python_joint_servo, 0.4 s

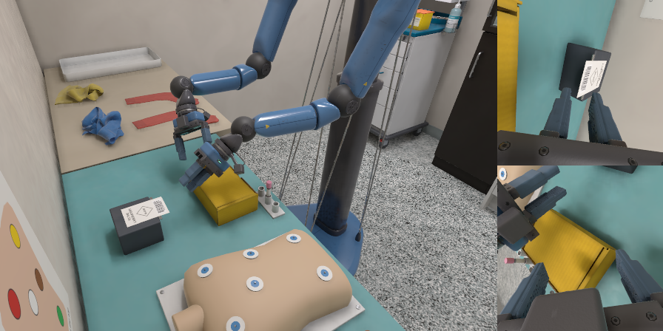R joints 1 16 79 43 -82 -34, 588 -76 123, 22 67 -71, 58 -68 -45, 94. L joints -20 15 74 -25 -34 -59, 684 46 119, 84 -6 -53, 53 -2 85, 26. Torso joints 813. Base. Camera 990 728 706, -49 -64 -58, -79 61 0
right.servo_j([0.021, 0.288, 1.373, 0.748, -1.425, -0.592])
right.gripper.move(0.094)
left.servo_j([-0.358, 0.254, 1.284, -0.436, -0.593, -1.032])
left.gripper.move(0.026)
torso.move(0.813)
base.move(0.000, 0.000, 0.000)

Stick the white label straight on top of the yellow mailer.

right.servo_j([0.021, 0.287, 1.375, 0.748, -1.426, -0.593])
left.servo_j([-0.306, 0.396, 1.080, -0.280, -0.536, -1.236])
